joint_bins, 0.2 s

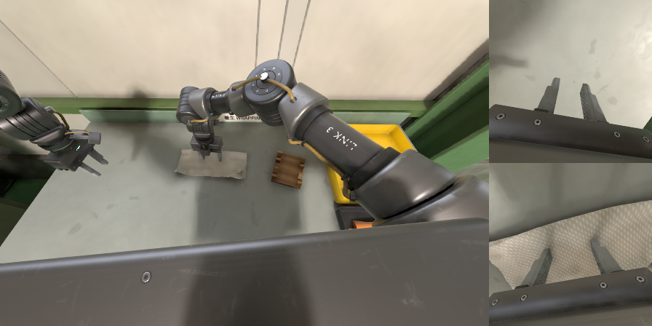R joints 90 -22 -120 55 -64 17 2, 522 101 20, 0 0 -100, -19 -98 0, 64. L joints 121 62 -130 116 -73 7 -140, 431 444 142, 0 0 -100, -98 18 0, 35. Torso joints 722. Base. Head -5 58. Camera 119 -6 604, 53 -5 -85, -9 -100 0

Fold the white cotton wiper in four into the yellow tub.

126 127 126 125 129 128 127 149 128 128 128 128 128 128 128 81 128 128 128 128 128 128
